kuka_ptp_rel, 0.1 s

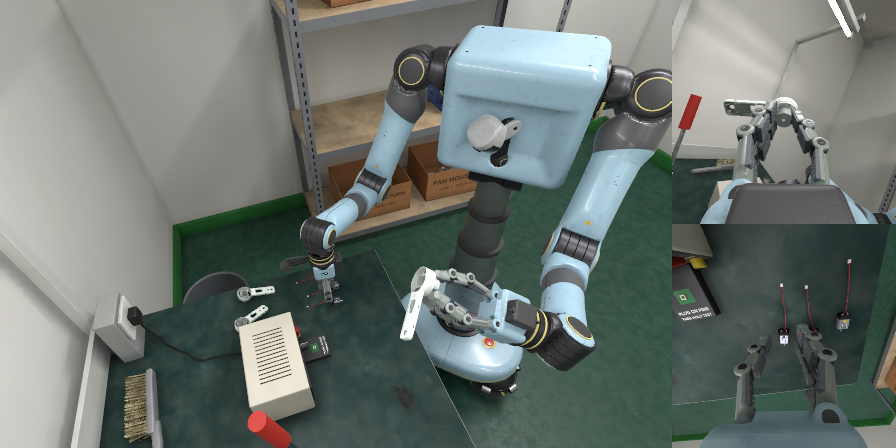R joints 17 13 97 14 -112 -124, 449 -315 56, 0 1 -100, -81 -59 0, 34. L joints 38 -7 78 104 -62 -53, 618 -2 470, 27 -84 47, -94 -12 33, 19. Torso joints 460. Camera 967 66 942, -60 -38 -70, -47 88 -8

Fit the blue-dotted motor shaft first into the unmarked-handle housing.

L: PTP_REL {A1 0.24, A2 -0.19, A3 -0.07, A4 0.84, A5 1.79, A6 -3.96}
L: GRIP(9.8)
